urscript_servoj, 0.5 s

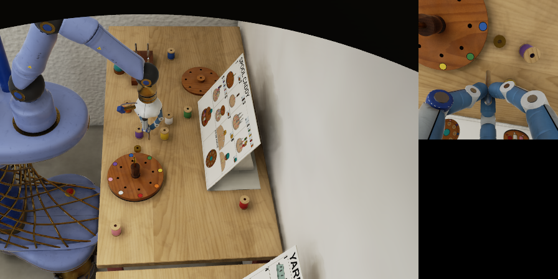R joints 22 18 15 117 -6 45 -78, 449 -58 149, 1 1 -100, 27 96 1, 3, tips 0 -10 146, 8 5 147, -9 5 146. Torso joints 533. Base. Camera 482 -1202 1512, 10 62 -78, 100 -7 7
servoj([0.3764, 0.3191, 0.2586, 2.0452, -0.1040, 0.7841, -1.3559])
rq_move(249)
set_thumb([0.000, -0.010, 0.146])
set_index([0.008, 0.005, 0.147])
set_middle([-0.009, 0.005, 0.146])
set_torso([0.533])
set_base([0.000, 0.000, 0.0000])

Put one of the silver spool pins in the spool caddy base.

servoj([0.6047, 0.3535, 0.1716, 1.9634, -0.0806, 0.8270, -1.6016])
rq_move(255)
set_thumb([0.000, -0.002, 0.142])
set_index([-0.002, -0.003, 0.140])
set_middle([0.001, -0.001, 0.140])
